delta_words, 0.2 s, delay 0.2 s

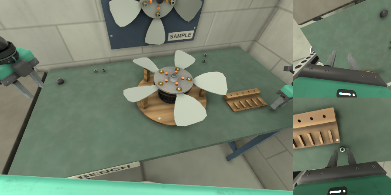R 614 505 377, -1 100 1, 97 1 24, 29. L -376 328 311, 0 100 0, 30 0 96, 40. Base. Head 3 50. Camera 534, 0 77 64, 100 0 0

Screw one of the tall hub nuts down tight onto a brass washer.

R right 1 down 22 away 1 cw 5 close 29 L right 0 tipaway 0 B500500500 E499500
